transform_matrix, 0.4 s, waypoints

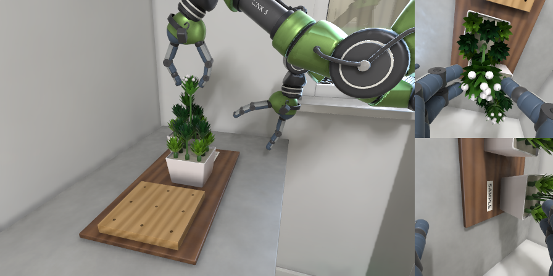R 436 -257 945, 69 -7 -72, 71 -7 70, 126, tips 0 -75 146, 12 74 147, -12 74 147. L 621 -149 1116, -1 -14 -99, 100 -9 0, 44, tips 0 29 147, 12 -33 148, -12 -31 149. Base. Camera 539 500 1216, 5 -93 -37, -100 -6 0
right matrix: 0.099 0.712 0.695 0.436 0.995 -0.073 -0.067 -0.257 0.003 0.698 -0.716 0.945; gripper: 0.126; thumb: 0.000 -0.075 0.146; index: 0.012 0.074 0.147; middle: -0.012 0.074 0.147
left matrix: 0.090 0.996 -0.010 0.621 0.986 -0.091 -0.142 -0.149 -0.142 0.003 -0.990 1.116; gripper: 0.044; thumb: 0.000 0.029 0.147; index: 0.012 -0.033 0.148; middle: -0.012 -0.031 0.149
base: 0.000 0.000 0.000

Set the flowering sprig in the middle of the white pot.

right matrix: 0.099 0.712 0.696 0.436 0.995 -0.072 -0.067 -0.257 0.002 0.699 -0.715 0.945
left matrix: 0.090 0.996 -0.010 0.620 0.986 -0.091 -0.141 -0.150 -0.142 0.003 -0.990 1.085; gripper: 0.030; thumb: 0.000 0.021 0.146; index: 0.012 -0.027 0.148; middle: -0.012 -0.025 0.147
